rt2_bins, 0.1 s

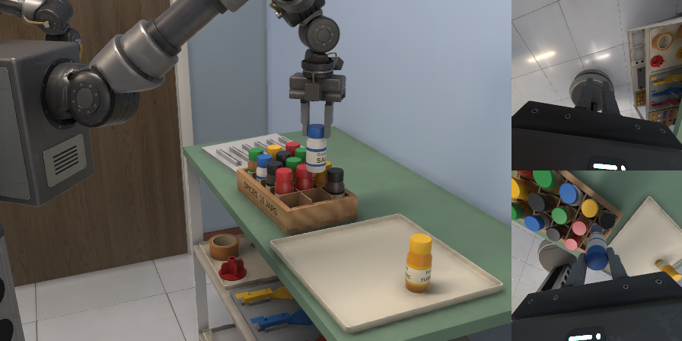R 379 -576 995, 0 0 -100, -2 -100 0, 36. L 526 168 931, 0 0 -100, 19 -98 0, 16. Base. Camera -790 -868 1375, 87 32 -36, 34 -94 -2

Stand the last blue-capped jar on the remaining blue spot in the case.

0 128 129 125 128 128 128 182 128 128 128 128 128 128 217 128 128 128
